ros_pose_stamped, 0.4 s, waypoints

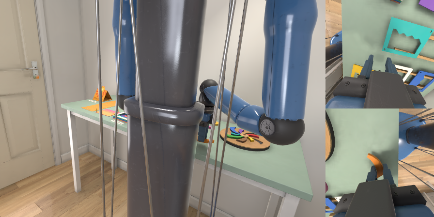R 255 -54 46, 0 0 -100, -99 17 0, 21. L 389 215 69, 0 0 -100, 99 -11 0, 37. Base. Camera -483 -134 379, 90 34 -28, 37 -93 6
right_pose: {position: {x: 0.2554, y: -0.0540, z: 0.0463}, orientation: {x: -0.645, y: 0.765, z: 0.000, w: 0.001}}
right_gripper: {position: 0.0215}
left_pose: {position: {x: 0.3889, y: 0.2154, z: 0.0688}, orientation: {x: -0.744, y: -0.668, z: -0.001, w: 0.001}}
left_gripper: {position: 0.0375}
base: {forward: 0.0000, left: 0.0000, turn_left: 0.000}

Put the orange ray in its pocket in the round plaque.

right_pose: {position: {x: 0.2927, y: -0.1114, z: 0.0693}, orientation: {x: -0.824, y: 0.566, z: 0.001, w: 0.002}}
right_gripper: {position: 0.0181}
left_pose: {position: {x: 0.3890, y: 0.2154, z: 0.0688}, orientation: {x: -0.744, y: -0.668, z: -0.001, w: 0.001}}
